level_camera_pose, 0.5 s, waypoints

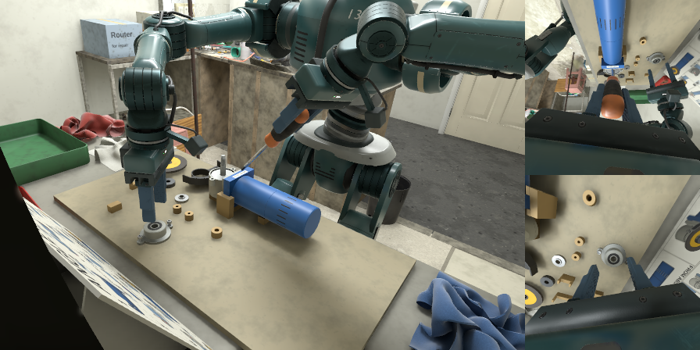R -166 360 533, 0 100 0, -6 0 -100, 52. L 59 209 579, -48 79 39, -76 -16 -63, 29. Base. Camera 438, 3 47 88, 100 -7 0
R458590383500600500494500400052 L515552395452579539424484437029 B500500500

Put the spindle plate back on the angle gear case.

R457601383 L515552395452579539424484437000
